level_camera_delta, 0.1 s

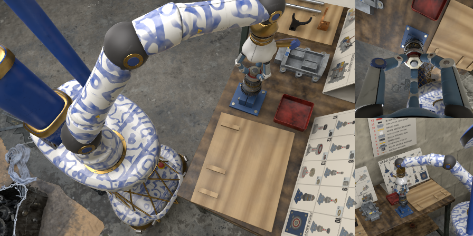R 147 717 464, 2 100 -1, -56 0 -83, 33, tips 0 -24 146, 21 12 146, -21 13 146. Base. Camera 919, -12 91 40, 99 13 0

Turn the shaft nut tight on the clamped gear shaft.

R500500500500500500507t500497500i503502500m497501500 B500500500
